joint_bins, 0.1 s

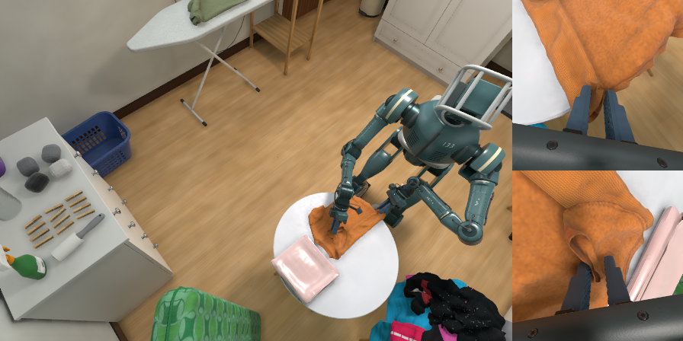R joints 41 5 -30 76 28 -71 75, 630 -40 741, 52 36 -78, 54 57 62, 18. L joints 77 27 -117 133 15 -88 -119, 370 54 732, 69 -13 -71, -65 -56 -52, 17. Torso joints 262. Base. Camera 1215 -14 2134, -34 -33 -88, -73 68 2

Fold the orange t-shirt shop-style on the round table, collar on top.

127 133 126 135 132 125 131 41 129 128 129 133 130 123 129 52 127 128 128 128
